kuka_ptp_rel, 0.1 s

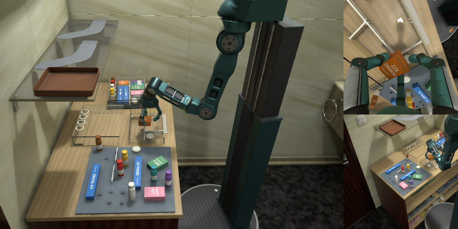R joints 28 4 110 -28 -84 -138, 371 -214 108, 0 1 -100, -26 97 1, 55, tips 0 -38 152, 26 15 150, -34 19 152. Torso joints 752. Base. Camera 592 1033 1014, -22 -79 -57, -97 24 4

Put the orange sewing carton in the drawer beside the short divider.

PTP_REL {A1 3.80, A2 2.65, A3 -3.70, A4 2.60, A5 2.97, A6 -3.67}
GRIP(39.7)
